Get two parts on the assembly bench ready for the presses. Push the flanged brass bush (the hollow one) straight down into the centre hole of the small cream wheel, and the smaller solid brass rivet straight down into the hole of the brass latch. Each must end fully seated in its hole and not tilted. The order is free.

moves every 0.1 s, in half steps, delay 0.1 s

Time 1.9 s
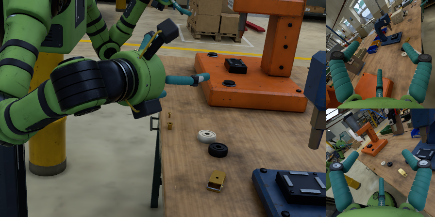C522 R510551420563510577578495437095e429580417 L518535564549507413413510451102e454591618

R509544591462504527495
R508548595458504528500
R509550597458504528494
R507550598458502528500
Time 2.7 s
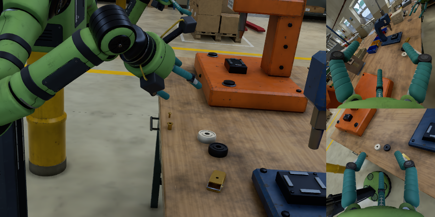C522 R513566449554560559578491438071e426571410 L518535564549507413413510451102e454591618

R506554594460504528495
R505546577467502522500
R502538560474502518500e566390461
R502530545479502514500e561404473
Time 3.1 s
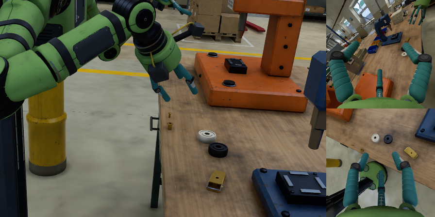C522 R514574464545578544578489439063e436554402 L518535564549507413413510451102e454591618

R501526533483504513500e559436488
R502526531485504513494e563480503
R503532541479504514500e592546532
R506542559474502518500
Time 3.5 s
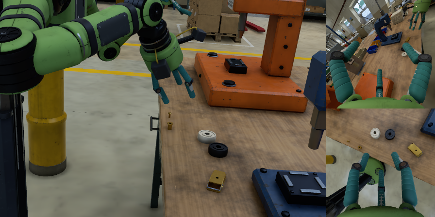C522 R514579470540585535578489439057e447549402 L518535564549507413413510451102e454591618

R508550574467502522494
R510556587461502525500e663580614
R508554589459502526497e653546615
R506548579462502521500e629516603
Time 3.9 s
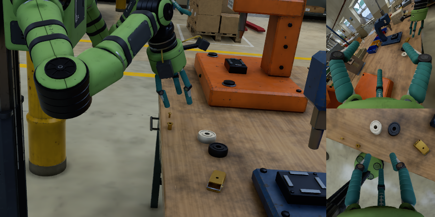C522 R516587481529594520579489439049e471563417 L518535564549507413413510451102e454591618

R502536558471502516500e592498578
R499522534482500509500
hold
hold
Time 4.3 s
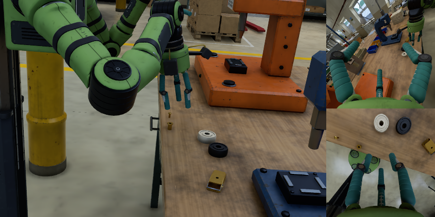C522 R516593490521598505579486441048e482563427 L518535564549507413413510451102e454591618

R500502500500500500500
hold
hold
R498506521500500506497e517496518
R495516547497500513492e537490537
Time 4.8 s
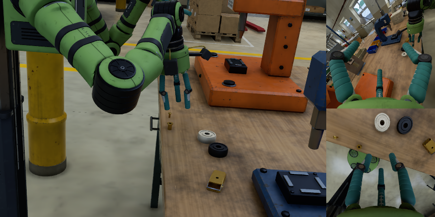C522 R516593491520598504579486441048e483563427 L518535564549507413413510451102e454591618

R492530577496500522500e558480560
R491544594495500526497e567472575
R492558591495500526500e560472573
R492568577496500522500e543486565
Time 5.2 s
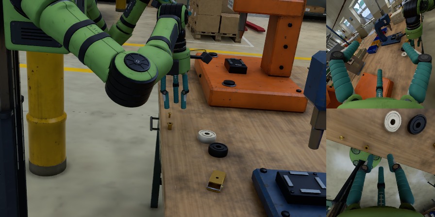C522 R515598502509600502580494441037e492559438 L518535564549507413413510451102e454591618

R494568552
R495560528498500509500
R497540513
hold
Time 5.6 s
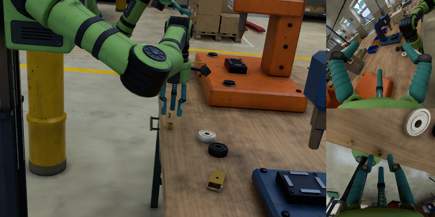C522 R514608510500600500581500441037e495560444 L518535564549507413413510451102e454591618

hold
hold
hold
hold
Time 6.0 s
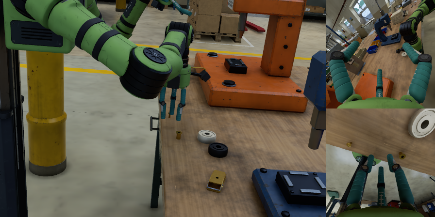C522 R514610511500600500581500441037e495561444 L518535564549507413413510451102e454591618

hold
R507496481
R516492460
R524488439
